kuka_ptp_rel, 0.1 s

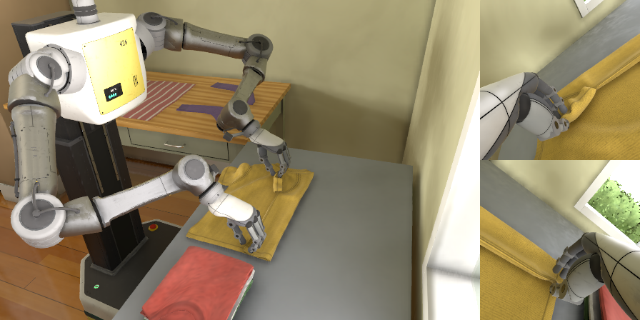R joints 32 46 -51 111 13 -69 66, 656 -220 34, 14 0 -99, 99 0 14, 17, tips 16 34 134, 25 67 135, 7 67 135, -11 68 131. L joints 64 46 -97 117 12 -76 108, 610 94 37, 17 0 -99, -99 0 -17, 7, tips 17 -41 134, 25 -67 135, 6 -62 136, -11 -62 131. Torso joints 702. Base. Camera 964 -834 700, -39 76 -53, 90 43 -5

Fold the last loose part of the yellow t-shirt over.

R: PTP_REL {A1 0.11, A2 0.18, A3 0.11, A4 0.48, A5 1.16, A6 -0.61, A7 -0.16}
R: GRIP(23.4)
R: SET_thumb({thumb_x -1.1, thumb_y -2.8, thumb_z -0.1})
R: SET_index({index_x 0.0, index_y 1.9, index_z 0.0})
R: SET_middle({middle_x 0.0, middle_y 2.5, middle_z -0.1})
R: SET_ring({ring_x 0.0, ring_y 2.6, ring_z 0.0})
L: PTP_REL {A1 0.12, A2 0.07, A3 0.14, A4 0.45, A5 0.98, A6 -0.18, A7 -0.23}
L: GRIP(17.3)
L: SET_thumb({thumb_x 0.0, thumb_y 4.3, thumb_z 0.8})
L: SET_index({index_x 0.0, index_y -3.9, index_z 0.3})
L: SET_middle({middle_x 0.0, middle_y -3.1, middle_z 0.3})
L: SET_ring({ring_x 0.0, ring_y -2.9, ring_z 0.0})
